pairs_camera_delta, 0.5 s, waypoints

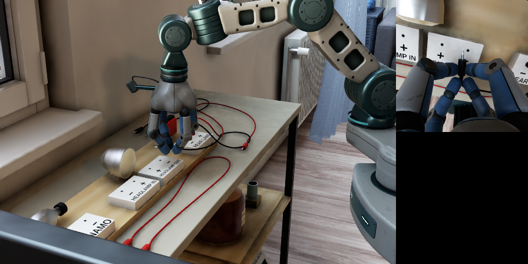R -57 31 1240, -3 92 38, 83 -19 52, 16, tips 0 -20 157, 19 0 158, 0 15 156, -14 0 155. Base. Camera 576, 0 -93 -37

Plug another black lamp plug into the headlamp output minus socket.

position x=+16 y=+22 z=-2 rotation rx=+1.5 ry=+10.3 rz=+9.8 grip=-14 thumb thumb_x=+0 thumb_y=+5 thumb_z=-2 index index_x=-8 index_y=+0 index_z=-4 middle middle_x=+0 middle_y=-3 middle_z=-1 ring ring_x=+2 ring_y=+0 ring_z=-1
